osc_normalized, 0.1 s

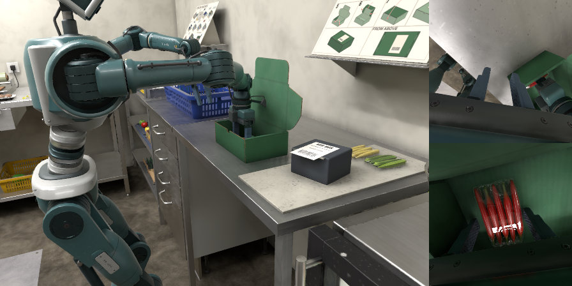R 539 -26 15, -1 1 -100, 2 -100 -1, 78. L 466 148 137, 16 -17 -97, 67 -70 23, 35. Base. Camera 34 -1045 402, 34 88 -33, 92 -38 -4

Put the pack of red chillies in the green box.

[-0.001, -0.003, 0.140, 0.000, 0.000, 0.000, -0.42, 0.000, 0.000, 0.000, 0.000, 0.000, 0.000, 0.36, 0.000, 0.000, 0.000]
